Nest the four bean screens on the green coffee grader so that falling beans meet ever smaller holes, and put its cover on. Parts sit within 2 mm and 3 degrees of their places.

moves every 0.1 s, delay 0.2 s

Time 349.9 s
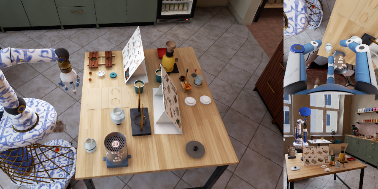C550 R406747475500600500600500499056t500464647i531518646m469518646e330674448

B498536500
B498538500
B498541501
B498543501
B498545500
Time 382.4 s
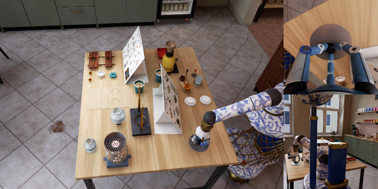C550 R601806427499600499429500570019t500483645i516509645m484509645e678713441

R527464537
R528466538
R528467538
R528468538
R529468538
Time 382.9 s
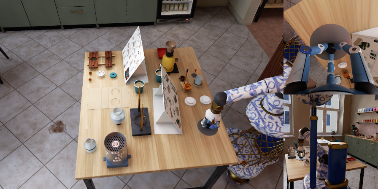C550 R614786445499600499429500570019t500483645i516509645m484509645e693693451

R529467538
R528467539
R528467539
R528468538
R528467538
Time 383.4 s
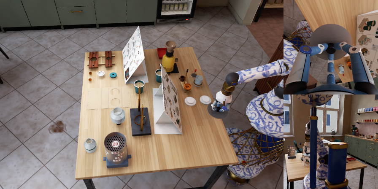C550 R629769465499600499429500570019t500483645i516509645m484509645e709680468

R528467538
R527468538
R527469537
R523473532
R518479525e519502531
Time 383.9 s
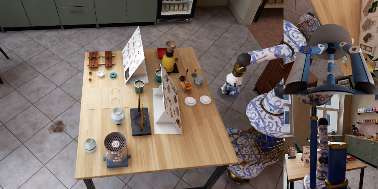C550 R644753484499600499429501570019t500483645i516509645m484509645e726674491

R510487515i473484481m528486481e511502520
R504494507e504501508
R501498501e500499500
R500499499501500500500e500499498
R500499500501500500500e500500499
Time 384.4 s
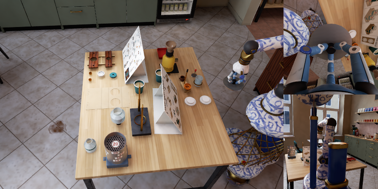C550 R650745493500600499429501570019t500483645i516509645m485509645e731675500

hold
hold
hold
B500497500
B500493500
B499490500
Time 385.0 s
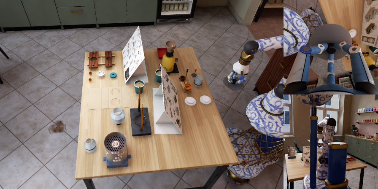C550 R650745493500600500429500570019t500483645i516509645m485509645e731675500

B499487500
B499483500
B499479499
B499476499
B499473499
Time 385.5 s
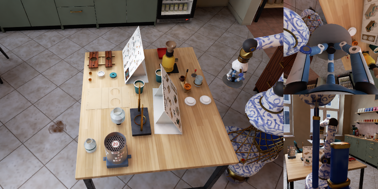C550 R649745500500600500429500570019t500483645i516509645m485509645e730675508

B499469500
Ri472485480m527485480 B498466500
B498463499
B498461499
B498458499
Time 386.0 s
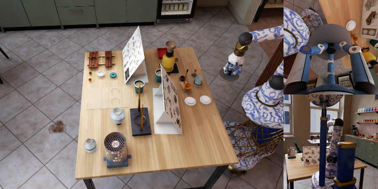C550 R648745516500600500429500571019t500483645i516509645m485509645e729675525

B498456499
B498453499
B498451499
B497448499
B497446499
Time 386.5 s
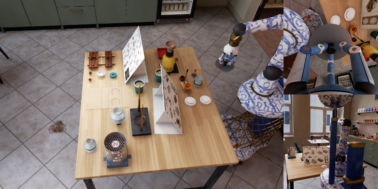C550 R645745539500600500429500571019t500483645i516509645m485509645e726675548

B497445499
B498444499
B497443499
B497441499
B497440499
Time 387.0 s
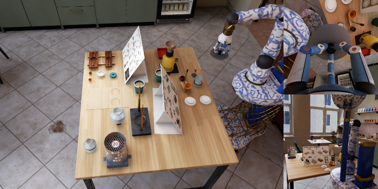C550 R643745568500600500430500571019t500483645i516509645m485509645e723675578

B497439499
B497439498
B497439498
B497439499
B497438499
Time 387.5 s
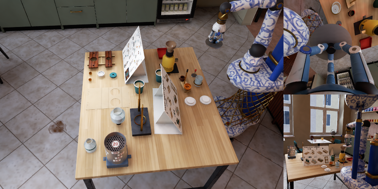C550 R640745601500600500430500572019t500483645i516509645m485509645e721675609

B497439499
B497440499
B497440499
B497441499
B497442499
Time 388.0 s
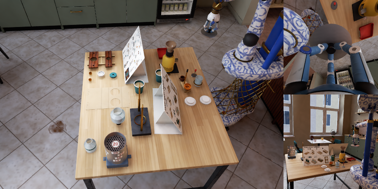C550 R637745633500600500430500572019t500483645i516509645m485509645e718675642

B497444498
B497446499
B498447499
B498449499
B498451499
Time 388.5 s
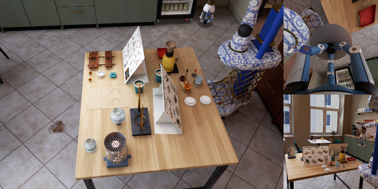C550 R635745663500600500431500572019t500483645i516509645m485509645e715675671

B497453499
B498456499
B498459499
B498461499
B498464499
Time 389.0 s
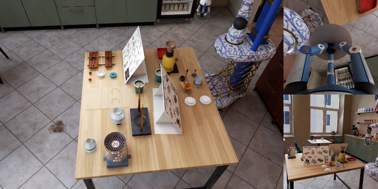C550 R633745688500600500431500572019t500483645i516509645m485509645e714675695

B499467499
B499470500
B499473500
B498477499
B499480499
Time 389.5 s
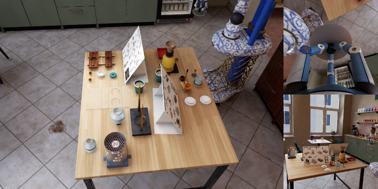C550 R631745706500600500431500572019t500483645i516509645m485509645e712675712

B499483500
B499487500
B499491500
B500494500
Rt500520489i472485481m528486480
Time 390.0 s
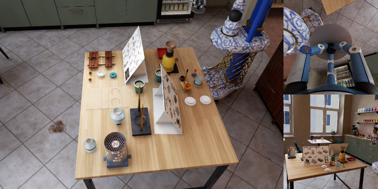C550 R631745716500600500431500573019t500483645i516509645m485509645e712675720

B500497503
B500494509
B500488517
B501483524
B501479531
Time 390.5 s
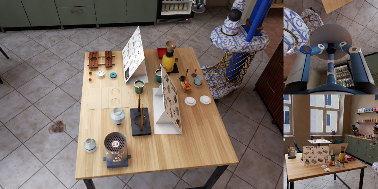C550 R630745716500600500430500571019t500483645i516509645m485509645e711675723

B501475537
B501470543
B501465550
B502461556
B502457561
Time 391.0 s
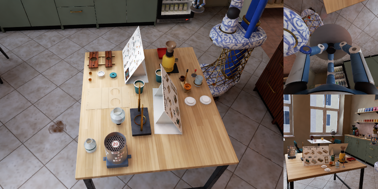C550 R628745717500600500421500562019t500483645i516509645m485509645e707675735

B503454566
B503451570
B504448574
B504445578
B504443581
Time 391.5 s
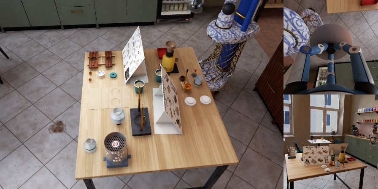C550 R624745716500600500409500541019t500483645i516509645m485509645e696675753

B504442584
B505441586
B505440587
B505439587
B504439587
